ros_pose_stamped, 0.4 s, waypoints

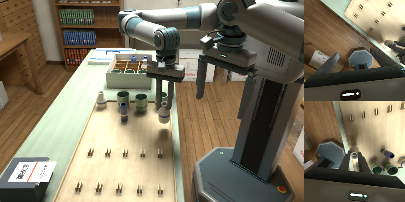R 519 -178 121, 0 0 -100, 44 -90 0, 28. L 550 67 257, 0 0 -100, 0 -100 0, 128. Base. Camera 1094 366 632, -58 -62 -53, -73 68 0
right_pose: {position: {x: 0.5188, y: -0.1783, z: 0.1212}, orientation: {x: -0.974, y: -0.225, z: -0.001, w: 0.002}}
right_gripper: {position: 0.0282}
left_pose: {position: {x: 0.5496, y: 0.0671, z: 0.2570}, orientation: {x: -1.000, y: 0.000, z: 0.001, w: 0.001}}
left_gripper: {position: 0.1280}
base: {forward: 0.0000, left: 0.0000, turn_left: 0.000}

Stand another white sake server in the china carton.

right_pose: {position: {x: 0.5188, y: -0.1799, z: 0.1637}, orientation: {x: -0.974, y: -0.225, z: -0.001, w: 0.001}}
right_gripper: {position: 0.0191}
left_pose: {position: {x: 0.5496, y: 0.0671, z: 0.2569}, orientation: {x: -1.000, y: 0.000, z: 0.001, w: 0.001}}
base: {forward: 0.0001, left: 0.0001, turn_left: 0.000}
